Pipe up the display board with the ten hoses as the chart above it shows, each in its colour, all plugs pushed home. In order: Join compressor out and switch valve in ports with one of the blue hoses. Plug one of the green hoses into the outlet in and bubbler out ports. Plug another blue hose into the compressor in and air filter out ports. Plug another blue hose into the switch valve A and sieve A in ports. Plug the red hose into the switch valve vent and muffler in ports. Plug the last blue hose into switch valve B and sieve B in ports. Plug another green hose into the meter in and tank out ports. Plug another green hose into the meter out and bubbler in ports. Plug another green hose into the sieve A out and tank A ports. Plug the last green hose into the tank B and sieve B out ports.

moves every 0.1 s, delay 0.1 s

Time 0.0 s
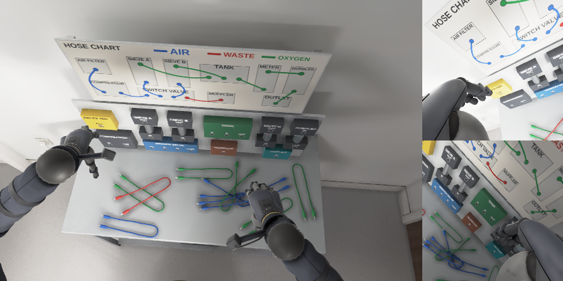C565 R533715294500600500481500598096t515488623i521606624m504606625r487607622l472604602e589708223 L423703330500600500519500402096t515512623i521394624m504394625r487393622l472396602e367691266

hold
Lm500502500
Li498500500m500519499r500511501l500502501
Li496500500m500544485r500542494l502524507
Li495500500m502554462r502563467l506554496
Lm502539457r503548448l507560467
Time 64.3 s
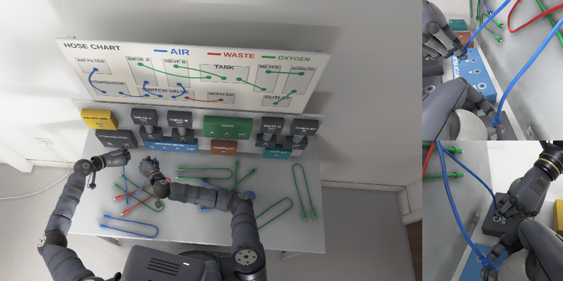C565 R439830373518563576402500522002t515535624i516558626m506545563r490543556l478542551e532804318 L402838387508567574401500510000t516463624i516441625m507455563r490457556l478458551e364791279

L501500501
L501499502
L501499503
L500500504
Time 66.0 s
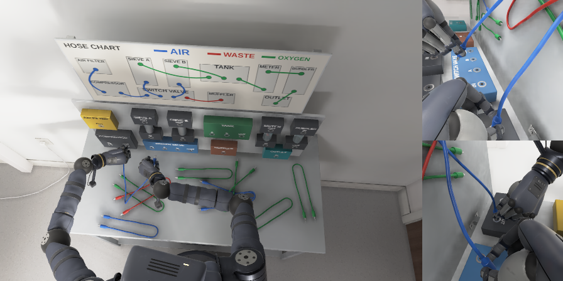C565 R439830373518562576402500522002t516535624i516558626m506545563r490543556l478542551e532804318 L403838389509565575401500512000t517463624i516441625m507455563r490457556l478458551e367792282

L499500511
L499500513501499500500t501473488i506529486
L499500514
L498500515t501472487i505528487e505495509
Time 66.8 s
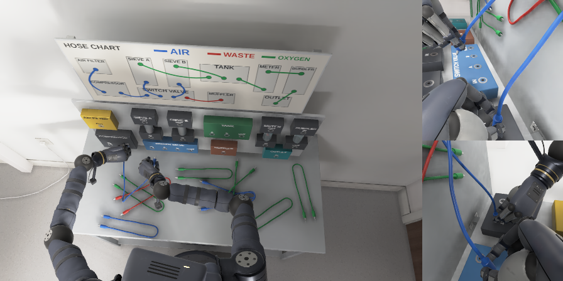C565 R439829372517562576402500522002t516535624i516558626m506545563r490543556l478542551e532804318 L403838392509565575401500512000t518462623i517440625m507455563r490457556l478458551e368791285

L501501498499500500500
hold
L501500499
hold
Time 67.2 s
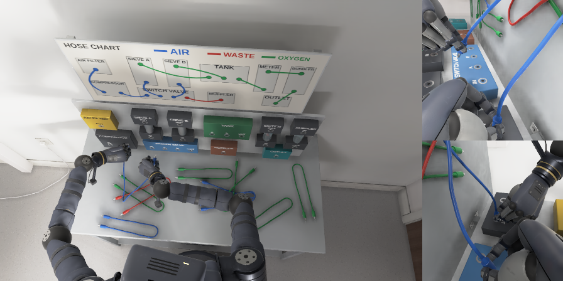C565 R439830373518563576403500522002t515535624i516558626m506545563r490543556l478542551e532804318 L403838392509565575401500512000t517462624i517440625m507455563r490457556l478458551e367791284

hold
hold
L501500499500501500500t503467483i505533482
Lt505463479i507537478
Lt505462478
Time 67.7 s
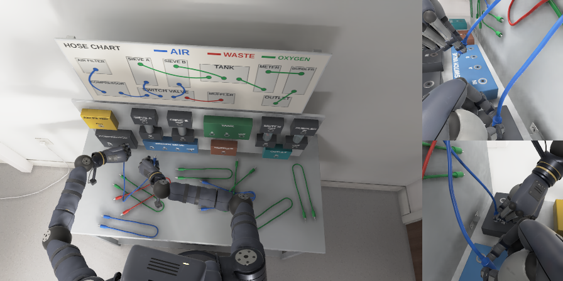C565 R439830373518563576403500522002t515535624i516558626m506545563r490543556l478542551e532804318 L403838391510565575401500513000t517462624i517440625m507455563r490457556l478458551e368791284

L500500500i508537478
L499500507501500500500
L498500513
L498500513501499500500
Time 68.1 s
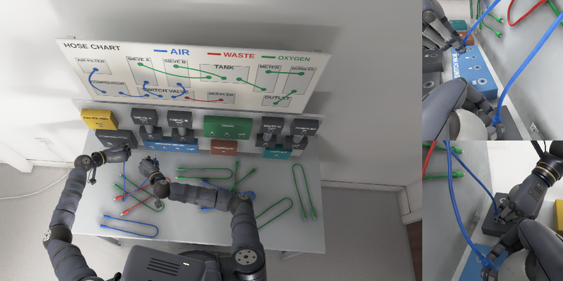C565 R439830373518562576402500522002t515535624i516558626m506545563r490543556l478542551e532804318 L403838392510565575401500513000t518462623i516440625m507455563r490457556l478458551e368791285

L499500511
L500500505
L501500498500499500500
R501501502 L501500497500500500500
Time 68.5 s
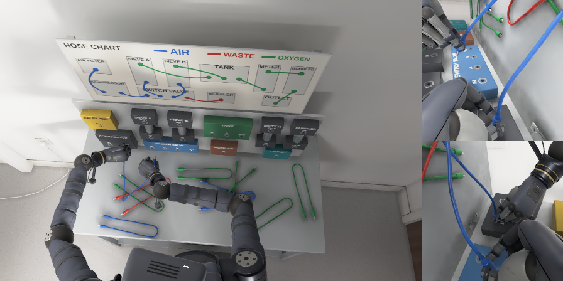C565 R439830372517562576402500522002t515535624i516558626m506545563r490543556l478542551e532804318 L403838392510565575401500513000t518461623i516440625m507455563r490457556l478458551e368791284

R501500500 L501500498
L501499498
hold
hold
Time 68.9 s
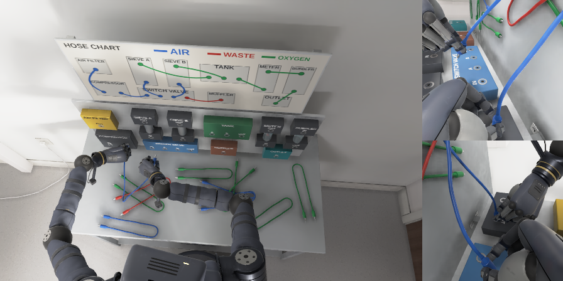C565 R439830373518563576403500522002t515535624i516558626m506545563r490543556l478542551e532804318 L403838391510565575401500514000t518462623i516440625m507455563r490457556l478458551e368791284

hold
hold
hold
hold
hold
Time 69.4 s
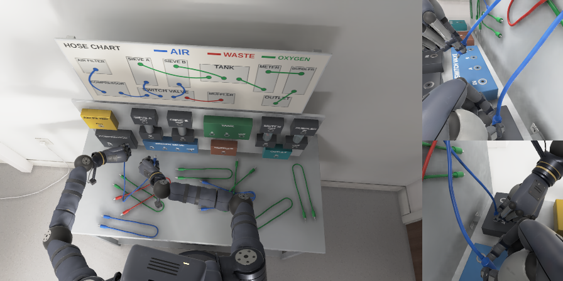C565 R439830373518563576402500522002t515535624i516558626m506545563r490543556l478542551e532804318 L403838391510565575401500513000t518462623i516440625m507455563r490457556l478458551e368791284

hold
hold
hold
hold
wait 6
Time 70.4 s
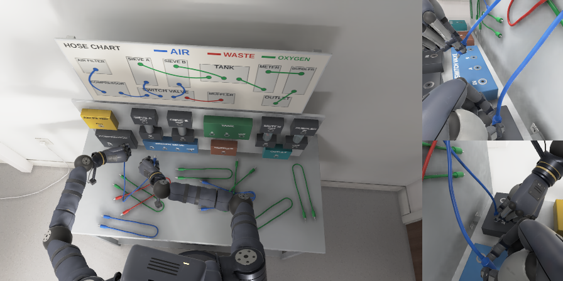C565 R439830373518563576402500522002t515535624i516558626m506545563r490543556l478542551e532804318 L403838391510565575401500513000t518462623i516440625m507455563r490457556l478458551e368791284

hold
hold
hold
hold
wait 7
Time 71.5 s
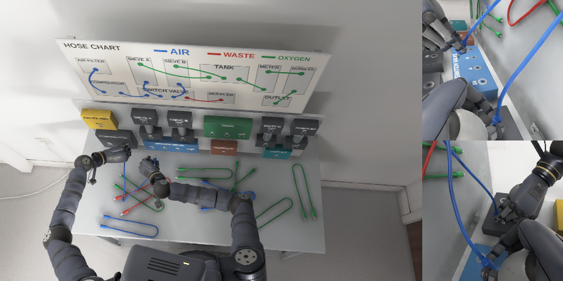C565 R439830373518563576402500522002t515535624i516558626m506545563r490543556l478542551e532804318 L403838391510565575401500513000t518462623i516440625m507455563r490457556l478458551e368791284

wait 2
Lt505464480i508536480
Lt502481493i503519493
Lt500501500i500499500
Lt500501500i500498500
L500500499t500502500i500497500
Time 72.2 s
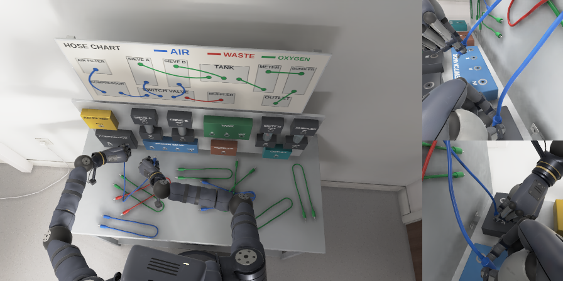C565 R439830373518563576402500522002t515535624i516558626m506545563r490543556l478542551e532804318 L403838391510565575401500514002t518464624i515439625m507455563r490457556l478458551e368791284

Lt500502500i500497500
Lt500510500i500492500m500501503r500501502l500501502
Lt499512500r500501504l500501503
Lt498509500m500501507l501502506
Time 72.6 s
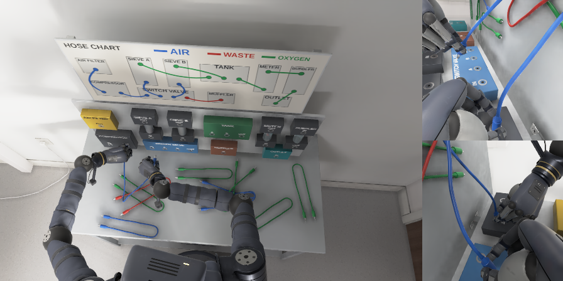C565 R439830373518563576402500522002t515535624i516558626m506545563r490543556l478542551e532804318 L403838391510565575401500514012t517471624i515432625m507456565r490458557l478459552e368791284

Lm500501507r500501506l500501504
Lm499500506
Lm499500504r500501505l500500502
Lm500500502r500500502
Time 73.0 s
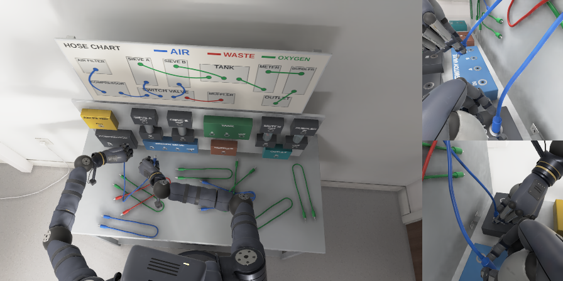C565 R439830373518563576402500522002t515535624i516558626m506545563r490543556l478542551e532804318 L403838391510565575401500514019t516477624i516429625m506457573r490459564l478461557e368791284

L500498499r500500502l501500502
L500495497
L499489495l500500501
L498483492
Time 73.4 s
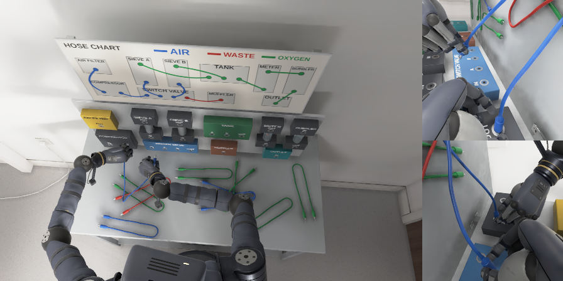C565 R439830373518563576402500522002t515535624i516558626m506545563r490543556l478542551e532804318 L403836390510565575401500514019t516477624i516429625m506457574r490459566l479461559e366790283

L496476488499500500500e482487489
L494470484
R498500501498498501500 L493464477498500500500
R495500502496496501500 L494461469497499500500
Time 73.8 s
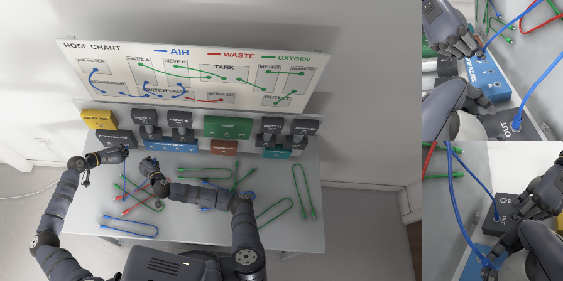C565 R438830373516563576402500521002t515535624i516558626m506545563r490543556l478542551e532804319 L400823383510566574401500513019t516477624i516429625m506457574r490459566l478461559e357784276

R493499503494495501500 L497459462495498501500
R491499503492493502500 L501458457492498501500
R491499503491493502500 L503457453490497500500e476467472
R493500503492494501500t501518494i503483494 L505458450489497500500
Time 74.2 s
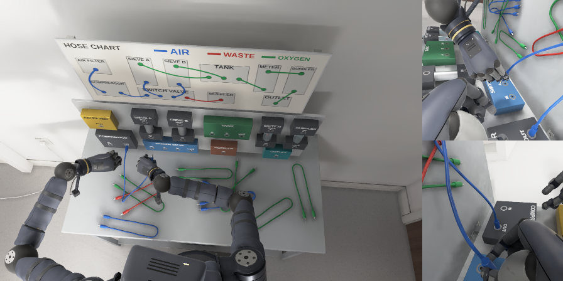C565 R435830374509572569401500512002t515535624i516558626m506545563r490543556l478542551e532800322 L400805365506574567400500509019t516477624i516429625m506457574r490459566l478461559e346772264

R495499502495496501500t501516494i503484494 L506458448489497501500
L506458448489497501500
L506457449489497500500
L506457449489497500500
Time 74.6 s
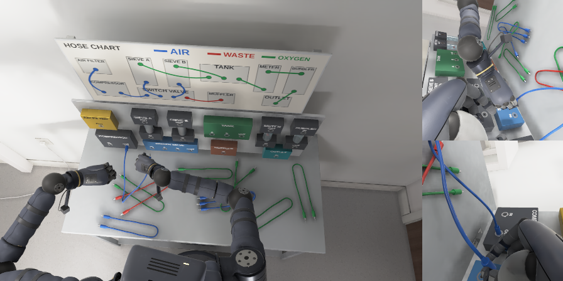C565 R433830374506575566400500509002t515535624i516558626m506545563r490543556l478542551e531798323 L403788342502583556400500504019t516477624i516429625m506457574r490459566l478461559e340760252

L505460453489497500500
L504466459490497500500
R500501500 L503474469492498500500
L502482479495499499500
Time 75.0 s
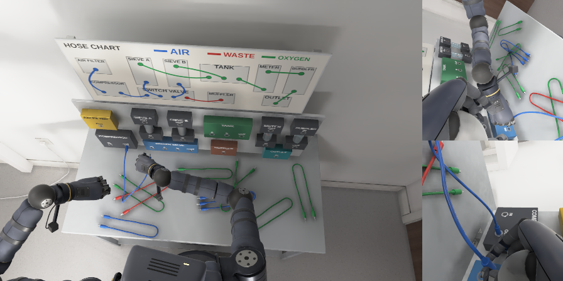C565 R433830374506575566400500509002t515535624i516558626m506545563r490543556l478542551e532798323 L404773323499590544400499500019t516477624i516429625m506457574r490459566l478461559e338753244

L501490489497499499500
L501496496
hold
hold
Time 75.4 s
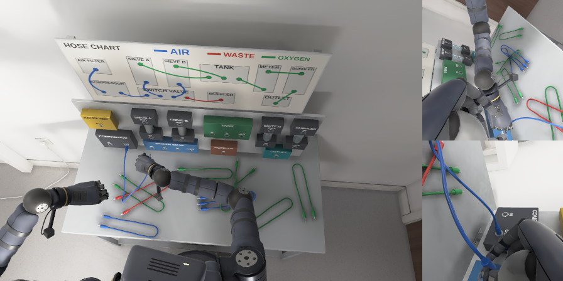C565 R433831374506575566400500509002t515535624i516558626m506545563r490543556l478542551e532798323 L405771320500591542400500499019t516477624i516429625m506457574r490459566l478461559e338752243

hold
hold
hold
hold
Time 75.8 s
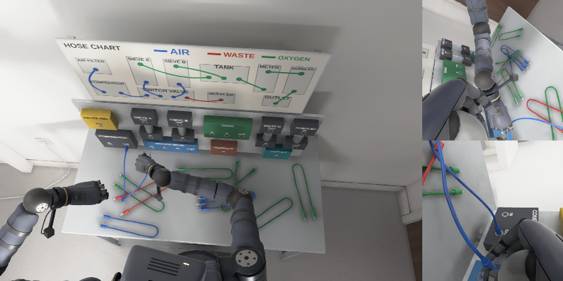C565 R433831374506575566400500509002t515535624i516558626m506545563r490543556l478542551e531798323 L405771320500591542400500499019t516477624i516429625m506457574r490459566l478461559e338752243

hold
R500505503
R499511506
R498518510
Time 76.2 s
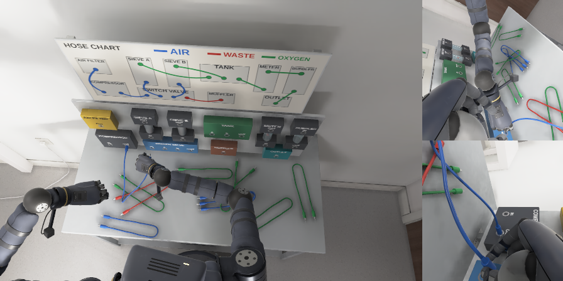C565 R433832375506575566400500509002t515535624i516558626m506545563r490543556l478542551e531799323 L405771320500591542400500499019t516477624i516429625m506457574r490459566l478461559e338752243

R498521513
R499520515
R499515514
R500508511501501500500
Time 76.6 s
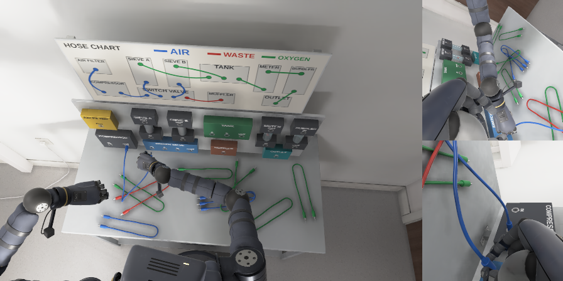C565 R432840381506575566400500509002t515535624i516558626m506545563r490543556l478542551e529800322 L405771320500591542400500499019t516477624i516429625m506457574r490459566l478461559e338752243

R501502508
R501499504500500500500
R500499502
hold
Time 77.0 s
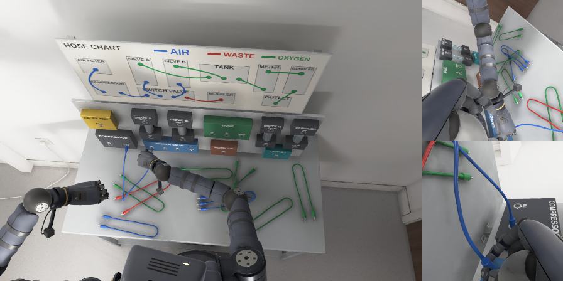C565 R432842384506574567400500510002t515535624i516558626m506545563r490543556l478542551e527799322 L405771320500591542400500499019t516477624i516429625m506457574r490459566l478461559e338752243

hold
R500499502
R500498504e501495504
R501498504
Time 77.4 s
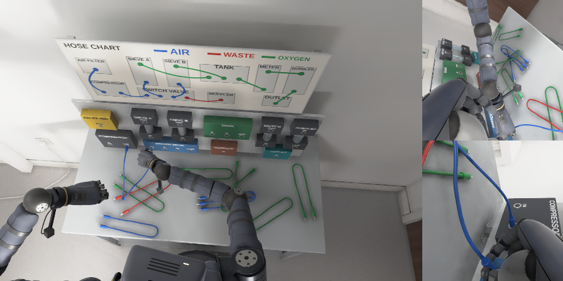C565 R432841385506574567400500510002t515535624i516558626m506545563r490543556l478542551e527799323 L405771320500591542400500499019t516477624i516429625m506457574r490459566l478461559e338752243

R501499504 L500499500
R501499504
R500499504
R501498503
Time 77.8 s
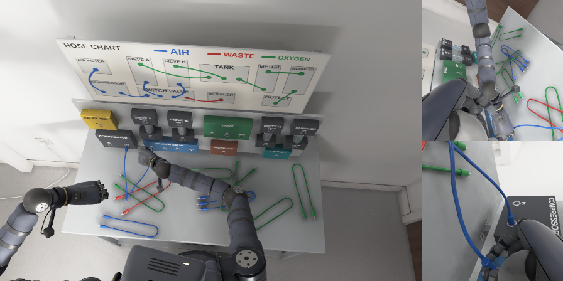C565 R432841387506574567400500510002t515535624i516558626m506545563r490543556l478542551e527797324 L405771320500591542400500499019t516477624i516429625m506457574r490459566l478461559e338752243

R501498502
R501497503
R501497503t502519493i503481493
R501496502t502522492i503478491
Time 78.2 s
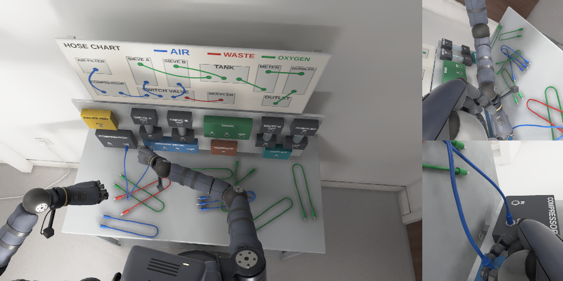C565 R432840387506574567400500509002t516535624i517558626m506545563r490543556l478542551e527797324 L405771320500591542400500499019t516477624i516429625m506457574r490459566l478461559e338752243

R501496502t502525490i503475489
R500498501t502527488i501472487
R499499499t502530486i500470484
Rt503530486i504468484
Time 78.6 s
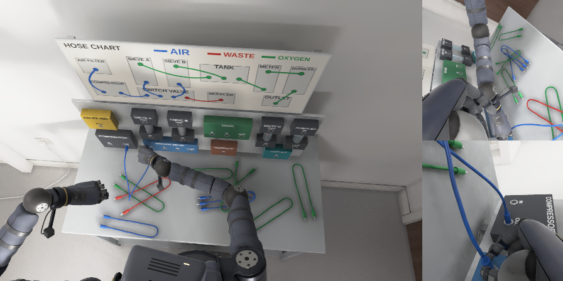C565 R432839387506575566400500510001t516536624i517558626m506545563r490543556l478542551e527796325 L405771320500591542400500499019t516477624i516429625m506457574r490459566l478461559e338752243

hold
hold
hold
R502499501500498501500
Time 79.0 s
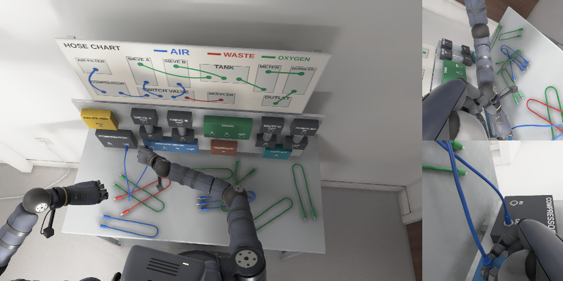C565 R432839387506575566400500509000t516536624i516558626m506545563r490543556l478542551e527796325 L405771320500591542400500499019t516477624i516429625m506457574r490459566l478461559e338752243

R503498502499496501500
R505499504500497500500
R505500507
R505500509501500499500
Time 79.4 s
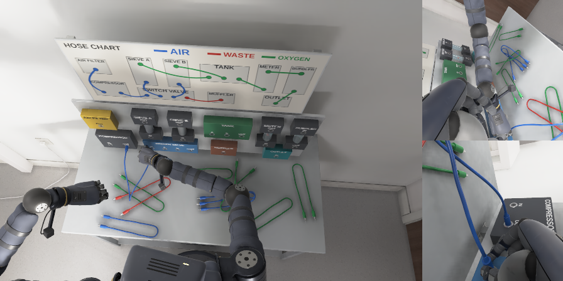C565 R433839387503575566400499505000t516536624i516558626m506545563r490543556l478542551e528795325 L405771320500591542400500499019t516477624i516429625m506457574r490459566l478461559e338752243

R505499511
R506501511
R507501513501501499500
R507500515
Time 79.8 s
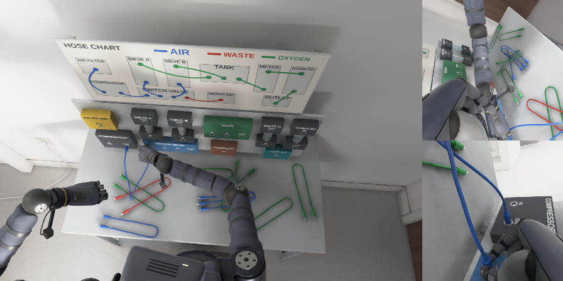C565 R433839389503575566400500504000t518536624i516558626m506545563r490543556l478542551e528794326 L404771320500591542400500499019t516477624i516429625m506457574r490459566l478461559e338752243

R507500515
Rt498529487
hold
R504501504
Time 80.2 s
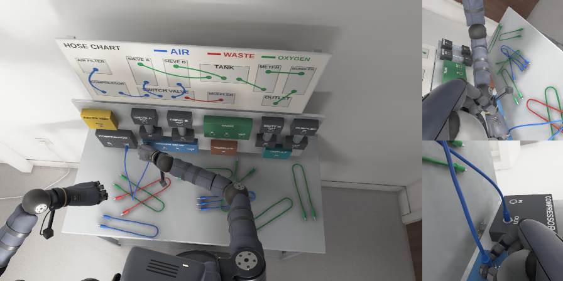C565 R433839391503575566400500504000t519537624i516559626m506545563r490543556l478542551e528793327 L404771320500591542400500499019t516477624i516429625m506457574r490459566l478461559e338752243

R501500499500501500500
R500500498
R501500498
Rt499529486i507467483
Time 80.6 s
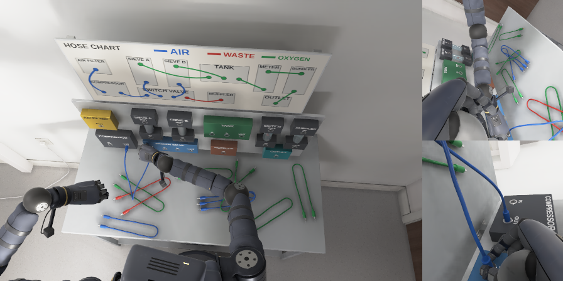C565 R433839390503575566400499505000t518537624i516559626m506545563r490543556l478542551e528794326 L405771321500591542400500499019t516477624i516429625m506457574r490459566l478461559e338752243

hold
R500499498
hold
Rt499522491i505474489
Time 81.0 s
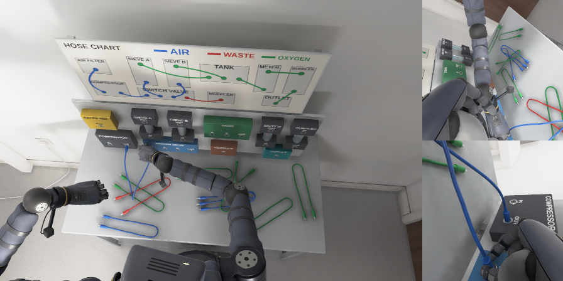C565 R433839390503575566400500505000t517537624i516559626m506545563r490543556l478542551e528794326 L405771321500591542400500499019t516477624i516429625m506457574r490459566l478461559e338752243

Rt500508497i502491497
Rt500499500i500501500
R500499499t500498500i500502500
Rt500497500i499503500
Rt500497500i499503500
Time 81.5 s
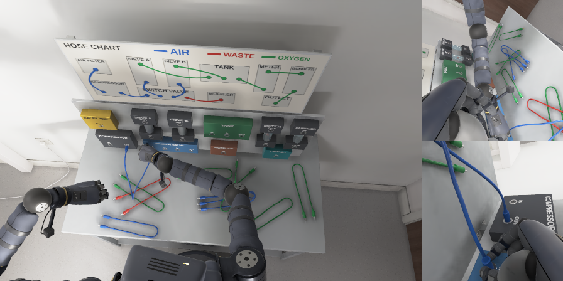C565 R433839390503575566400500505004t517534624i516561627m506545563r490543556l478542551e528794326 L405771321500591542400500499019t516477624i516429625m506457574r490459566l478461559e338752243

Rt499489500i499510499m500499505r500498504l500498504
Rt499491500i500509499m500499504r500499504l500499503
Ri500506499m500499507r500498507l501498505
Rt499498500m500500504l500500503
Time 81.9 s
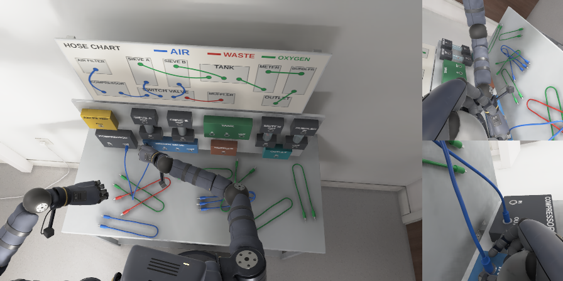C565 R433839390503575566400500505017t516525624i515569626m506544566r490541559l478541553e528794326 L405771320500591542400500499019t516477624i516429625m506457574r490459566l478461559e338752243

Rm500501504r500500504l500500503
Ri500499500m500500502r500500502l500500502
Rm500500502r500500502
R501497498m500500502l500500501
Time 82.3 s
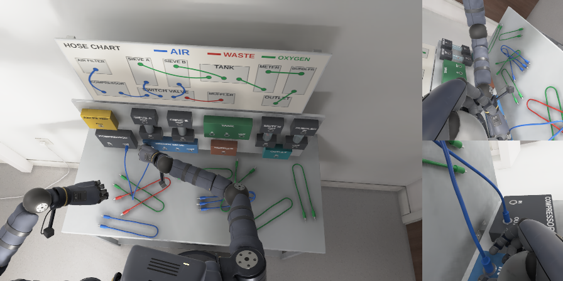C565 R433839390503575566400500505019t515523624i515571626m506544572r490540565l478540558e528794326 L405771320500591542400500499019t516477624i516429625m506457574r490459566l478461559e338752243

R501493497m500500502l500500501
R501488494m500500502
R501482491l501499501
R503475487
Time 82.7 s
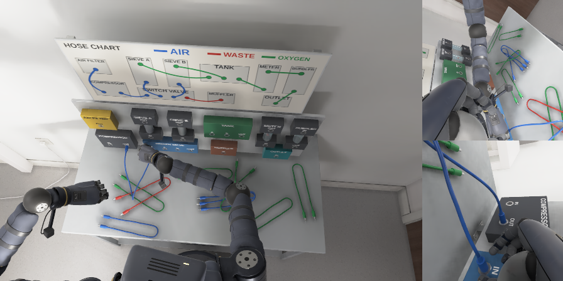C565 R433834387503575566400500505019t515523624i515571626m507543574r490540566l478540559e530794327 L405771320500591542400500499019t516477624i516429625m506457574r490459566l478461559e338752243

R507469484
R516466480499499500500
R524466478498497500500
R535467476496496500500
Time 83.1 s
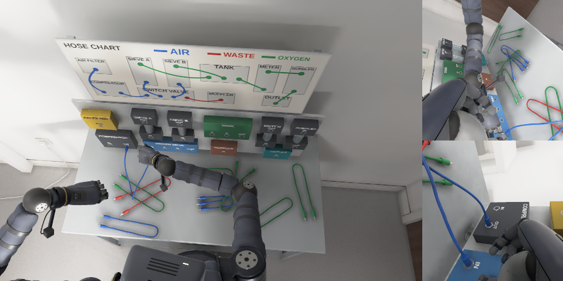C565 R438822380502575566400499504019t515523624i515571626m507543574r490540566l479539559e535792328 L405771320500591542400501499019t516477624i516429625m506457574r490459566l478461559e338752243

R543467476495495500500e548480501
R548467476495493500500
R551468476494492499500
R552469475494492499500
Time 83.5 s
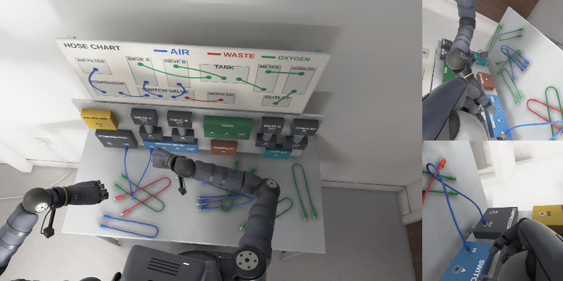C565 R459806368496580560400499494019t515523624i515571626m507543574r490540566l479539559e561781327 L405771320500591542400500499019t516477624i516429625m506457574r490459566l478461559e338752243

R551469475494493499500
R551468476494493499500
R552468476494492499500
R552468476494492499500
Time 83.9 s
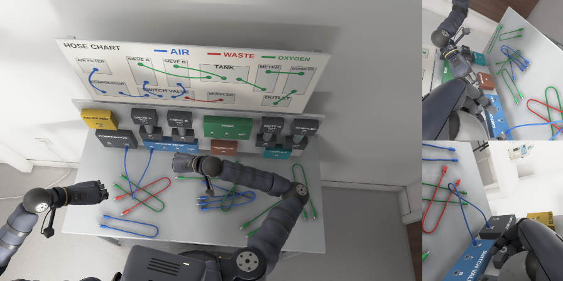C565 R481793357490584553402500482019t515523624i515571626m507543574r490540566l479539559e583770318 L405771320500591542400501499019t516477624i516429625m506457574r490459566l478461559e338752243

R552468476494493498500
R551468476494493498500
R550469477494492499500
R545472479494493499500
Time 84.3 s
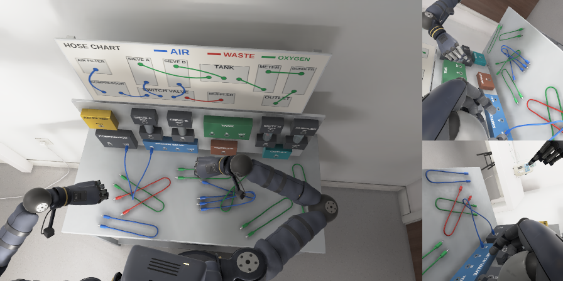C565 R503779347486588545404500472019t515523624i515571626m507543574r490540566l479539559e600758302 L405771320500591542400500499019t516477624i516429625m506457574r490459566l478461559e338752243

R538476482495494498500
R528482488496496499500
R518489493497498499500
R508495497
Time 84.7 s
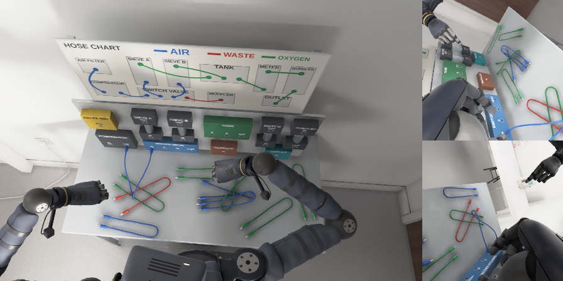C565 R515772340485590540406500466019t515523624i515571626m507543574r490540566l479539559e606753292 L405771320500591542400500499019t516477624i516429625m506457574r490459566l478461559e338752243

R503498500
hold
hold
hold
B500500493
